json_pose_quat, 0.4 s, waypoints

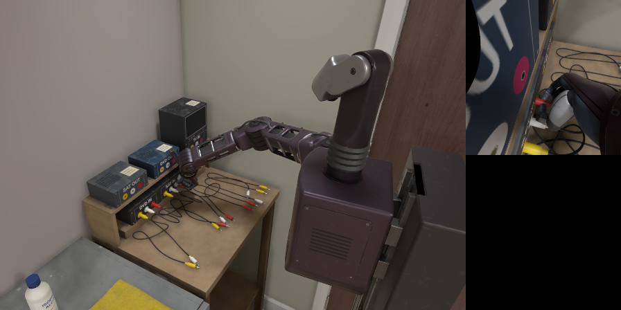R 608 -357 850, 56 20 -80, -26 -88 -40, 0, tips 13 30 90, 15 48 92, 6 38 53, -8 36 47, -18 35 42. Base. Camera 56 538 1619, 30 -80 -51, -93 -37 3
{"arm": {"position": [0.608, -0.357, 0.850], "rotation": [0.159, -0.931, 0.186, -0.271], "gripper": 0.000, "thumb": [0.013, 0.030, 0.090], "index": [0.015, 0.048, 0.092], "middle": [0.006, 0.038, 0.053], "ring": [-0.008, 0.036, 0.047], "little": [-0.018, 0.035, 0.042]}, "base": [0.000, 0.000, 0.000]}

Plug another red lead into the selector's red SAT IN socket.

{"arm": {"position": [0.606, -0.357, 0.850], "rotation": [0.161, -0.930, 0.185, -0.272], "thumb": [0.020, 0.053, 0.074], "index": [0.022, 0.025, 0.074], "ring": [-0.008, 0.037, 0.047]}}
